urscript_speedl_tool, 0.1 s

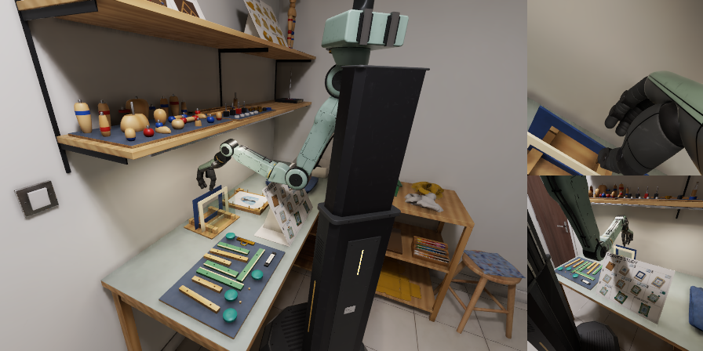R -277 529 1141, -5 100 3, -87 -6 50, 29, tips 20 32 149, 31 80 150, 8 80 150, -14 48 80. Base. Camera 741, 1 38 93, 100 -3 0

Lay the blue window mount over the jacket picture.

speedl(in_tool([0.003, -0.006, 0.069, 0.00, 0.00, 0.00]), a=5)
rq_move(215)
set_thumb([0.000, 0.000, 0.000])
set_index([0.000, 0.000, 0.000])
set_middle([0.000, 0.000, 0.000])
set_ring([0.000, 0.000, 0.000])
set_base([0.000, 0.000, 0.00])
